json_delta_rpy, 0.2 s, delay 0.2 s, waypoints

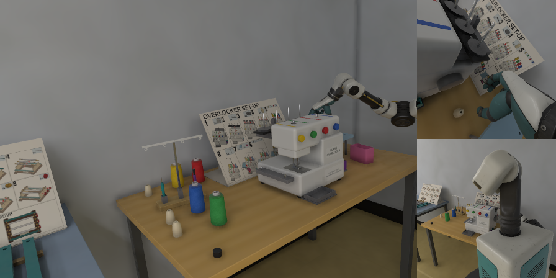R 529 -523 922, 1 -2 -100, 89 -45 1, 45, tips 15 17 125, 24 77 125, 6 77 125, -10 41 66, -21 39 59. Base. Camera 1133 906 1277, -4 -97 -25, -99 7 -10

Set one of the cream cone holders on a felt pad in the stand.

{"arm": {"position": {"x": -19.6, "y": 6.4, "z": -95.0}, "rotation": {"roll": 0.8, "pitch": 0.3, "yaw": 2.0}, "grip": 0.47, "thumb": {"thumb_x": 0.1, "thumb_y": -0.3, "thumb_z": 0.4}, "index": {"index_x": 0.0, "index_y": 0.2, "index_z": 0.0}, "middle": {"middle_x": 0.0, "middle_y": 0.6, "middle_z": -0.2}, "ring": {"ring_x": 0.0, "ring_y": 0.0, "ring_z": 0.2}, "little": {"little_x": 0.7, "little_y": 0.1, "little_z": -0.3}}, "base": {"forward": 0.6, "left": -0.5, "turn_left": 0.0}}
